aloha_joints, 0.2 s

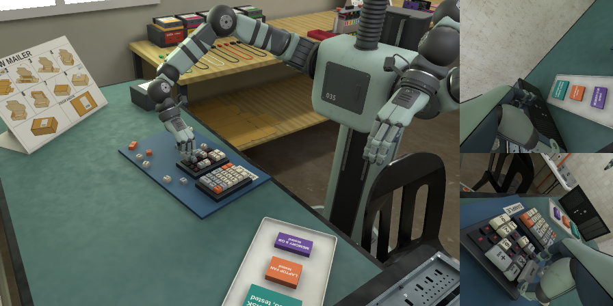R joints 123 24 -4 76 -41 -52 -81, 526 -255 62, 0 -1 -100, -2 100 -1, 22, tips 13 15 104, 13 63 105, 5 36 58, -8 34 52. L joints 168 52 49 116 74 -19 -33, 440 280 309, 0 0 -100, -100 0 0, 81, tips 13 10 103, 18 -89 104, 3 -89 105, -11 -90 102. Torso joints 594. Base. Camera 1069 533 686, -57 -62 -55, -74 67 2
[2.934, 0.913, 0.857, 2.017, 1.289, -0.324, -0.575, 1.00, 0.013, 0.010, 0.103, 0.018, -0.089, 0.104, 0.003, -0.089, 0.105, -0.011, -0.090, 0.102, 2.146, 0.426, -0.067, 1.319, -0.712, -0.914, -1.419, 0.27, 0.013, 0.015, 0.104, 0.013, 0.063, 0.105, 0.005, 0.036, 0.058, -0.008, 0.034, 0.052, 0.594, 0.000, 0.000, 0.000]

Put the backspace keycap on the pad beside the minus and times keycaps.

[2.934, 0.912, 0.857, 2.016, 1.288, -0.324, -0.575, 1.00, 0.013, 0.010, 0.103, 0.018, -0.089, 0.104, 0.003, -0.089, 0.105, -0.011, -0.090, 0.102, 2.127, 0.426, -0.065, 1.313, -0.709, -0.900, -1.421, 0.23, 0.013, 0.016, 0.104, 0.013, 0.061, 0.105, 0.006, 0.036, 0.059, -0.008, 0.034, 0.052, 0.594, 0.000, 0.000, 0.000]
